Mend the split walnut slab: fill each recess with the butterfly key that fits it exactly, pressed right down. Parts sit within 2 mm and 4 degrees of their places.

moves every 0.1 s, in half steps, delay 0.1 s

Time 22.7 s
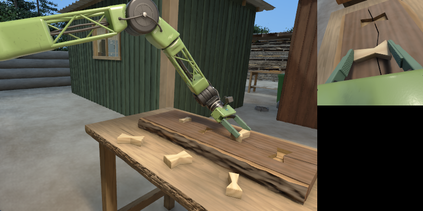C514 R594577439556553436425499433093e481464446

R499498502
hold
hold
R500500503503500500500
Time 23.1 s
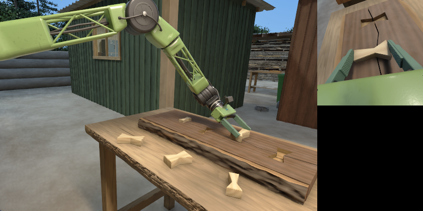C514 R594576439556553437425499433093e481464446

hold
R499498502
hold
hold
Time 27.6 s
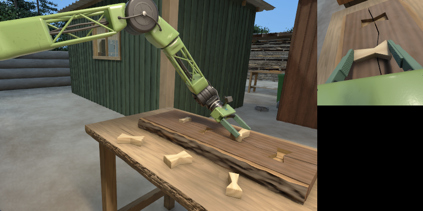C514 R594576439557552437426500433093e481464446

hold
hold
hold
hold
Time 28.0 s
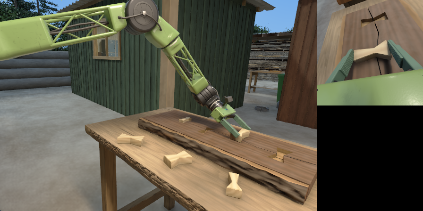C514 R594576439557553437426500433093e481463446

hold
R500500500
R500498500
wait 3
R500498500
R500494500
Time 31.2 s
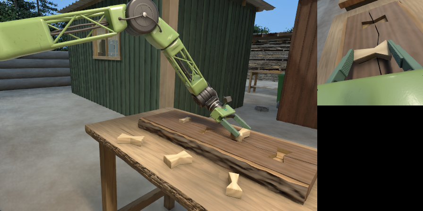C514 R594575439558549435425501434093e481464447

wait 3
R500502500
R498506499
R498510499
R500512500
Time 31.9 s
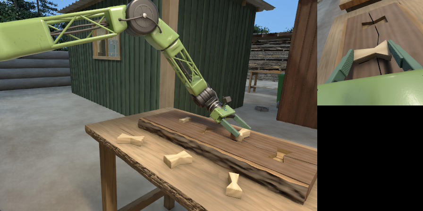C514 R594576438558548434425501434093e481465447

R502512501
R500512500
R500510500
R500512500
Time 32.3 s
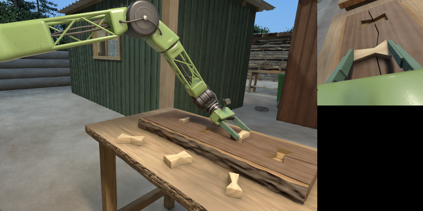C514 R594578439558548435425501434093e482467447

R500512500
hold
hold
R500500500499500502500
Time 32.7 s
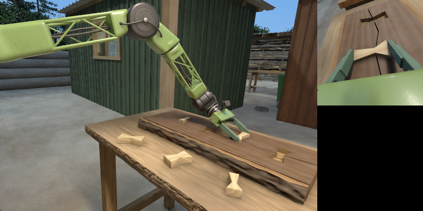C514 R594580439559548434425501434093e482468447

hold
hold
R500502500500500500511
hold
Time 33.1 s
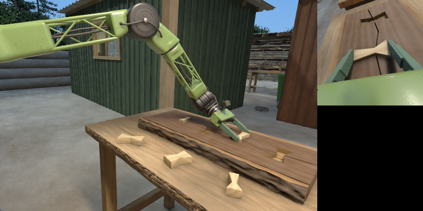C514 R594580439559547434425500434094e482469448

hold
hold
R500496497
R498482496
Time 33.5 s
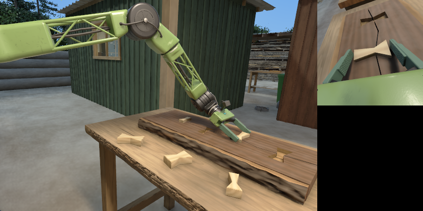C514 R594580439559547434425500434104e482468447

R496464489500498500500
R488450467502494501500
R478446441503490502500
R470458422503486502500
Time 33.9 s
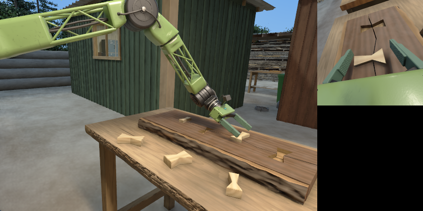C514 R591570431561548437428500430104e480454442

R467478413503484505500
R464494410503482505500
R462500409503480505500
R461508411503480505500
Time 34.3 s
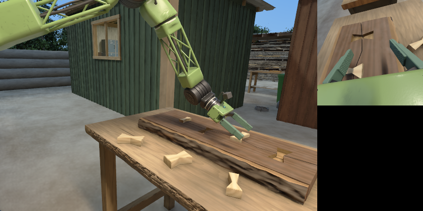C514 R583567412568552448439500421104e478439426

R460514412503480505500
R457518412502480504500
R457520415502480504500
R456522417503480505500
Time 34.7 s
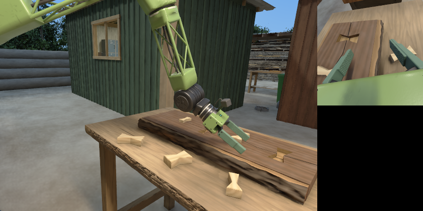C514 R574571393573555460452500412104e479431409

R458524421502482507500
R463522430501484506500
R471518446502488504500
R480512464502492501500
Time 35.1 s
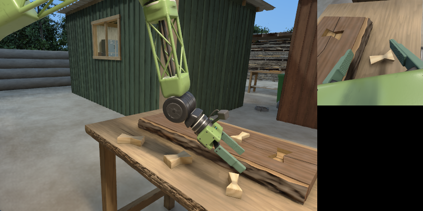C514 R565575377576558470463500407104e480429393

R488508480500494500500
hold
R498500499
hold
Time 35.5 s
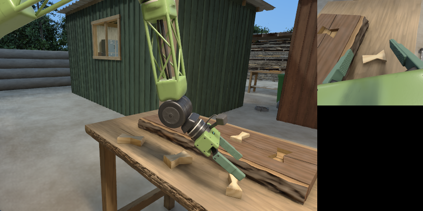C514 R563576375576558472466500406104e480430390

R500500500
R501504498500500500495
R500520500
R500538500
R500548500502500501500
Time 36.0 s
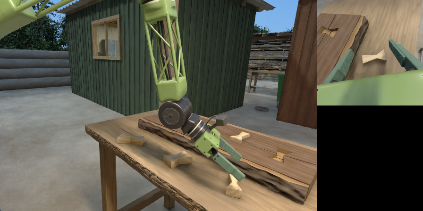C514 R563578375576558472466500406099e481431390

R500548500
R500538500
R500528500
R500514500
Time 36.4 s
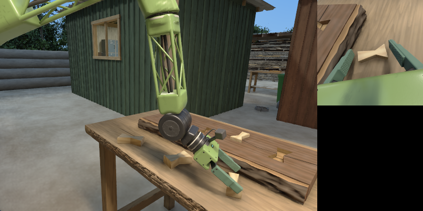C514 R563589375576559472466500406099e485441390

hold
R500500500
hold
R500500500500500500460
R500500500500500500460
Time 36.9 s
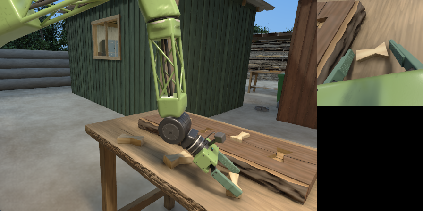C514 R563590375576559473466500406099e486441390

R500500500500500500460
R500500500500500500460
R500500500500500500490
R500500500500500500490
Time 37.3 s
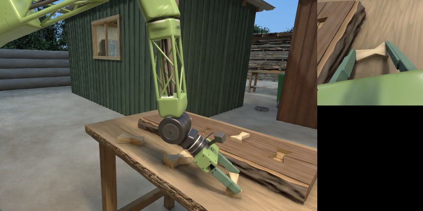C514 R563590375576559472466500406081e486441390

R500500500500500500490
hold
hold
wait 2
R500482503
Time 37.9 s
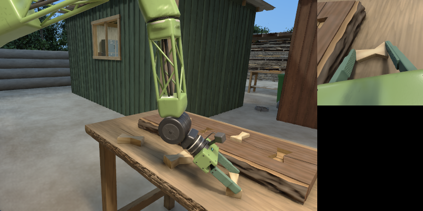C514 R563590375576559472466500406081e486441390

R504460508498498499500
R506438525493492505500
R511428541489486514500
R512436553487480520500
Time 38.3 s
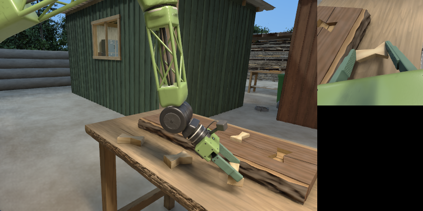C514 R565580379575560474470496405081e482434392

R514452557487478523500
R515468558489476524500
R514474560491472524500
R512480556494470523500
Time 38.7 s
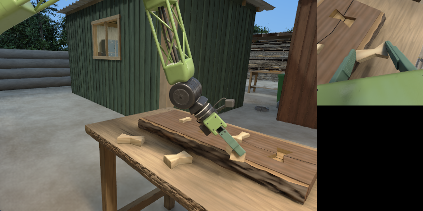C514 R568569393567572482492482402081e474421398

R512482556495470522500
R511484557498470519500
R511488560501468518500
R515490565509472520500
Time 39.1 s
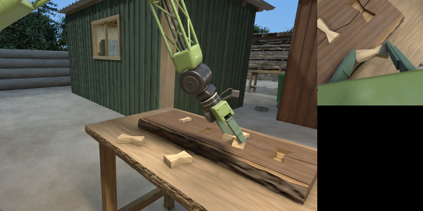C514 R570566404559580493515480403081e472418400

R516490574518476519500
R516490576521476519500
R517494572519474518500
R515498565514470514500
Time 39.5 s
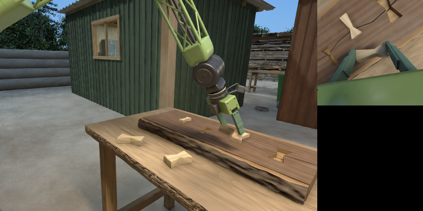C514 R574564422544588517538498408081e473420401

R514498557509468507500
R513500548510470503500
R509506540509476502500
R508512529506484502500
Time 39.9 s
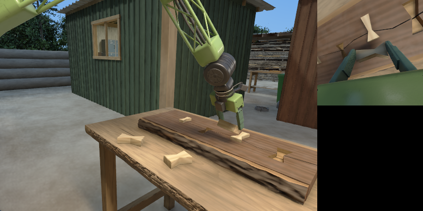C514 R576565433536588532558506419081e476425402

R505512519502492501500
R501508508502496501500
hold
hold
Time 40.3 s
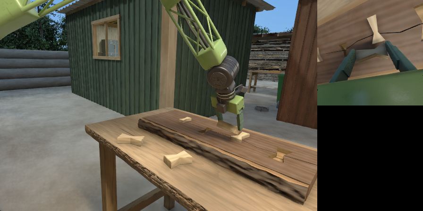C514 R577566436533588534561508421081e477427403

hold
hold
B501498501
B502495503
B503492505
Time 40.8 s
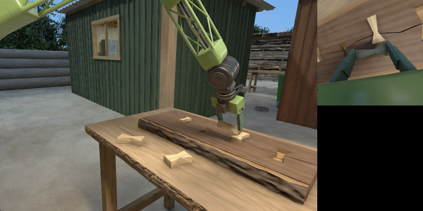C514 R577566436533588534561508421081e478427402

B504488508
B506484510
B507481512
B507477514
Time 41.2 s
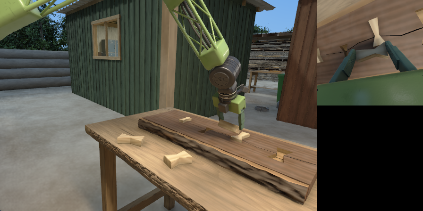C514 R580566438532588535563507423081e482427402

B509474516
B510470518
B510466520
B511463522
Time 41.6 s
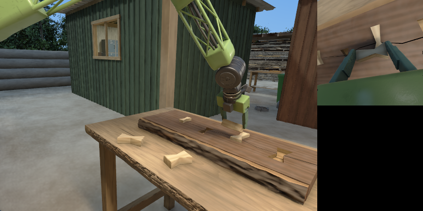C514 R585567442530588537567508427081e489427401

B511460523
B510457525
B510453527
B511450528
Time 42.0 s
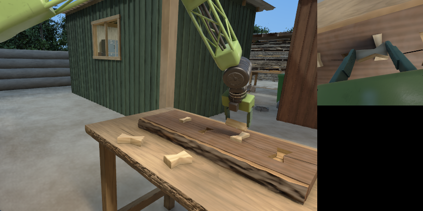C514 R590566447528588539573507432081e498427398

B511447529
B509444531
B508441532
R500500500 B507439533
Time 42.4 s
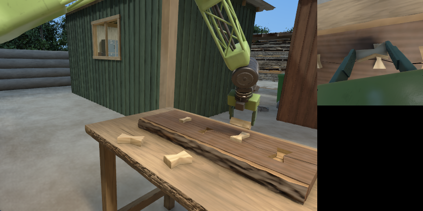C514 R596566451524588541579507439081e509427394

B506437534
B504435535
B502433536
B501431536
